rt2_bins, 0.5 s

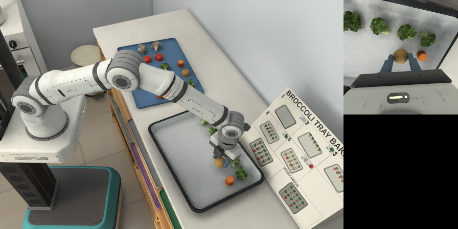R 736 -133 58, 0 0 -100, 66 -75 0, 42. Base. Camera 514 -705 1030, 3 63 -78, 100 0 4

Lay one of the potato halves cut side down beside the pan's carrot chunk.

0 128 128 102 128 128 128 123 128 128 128
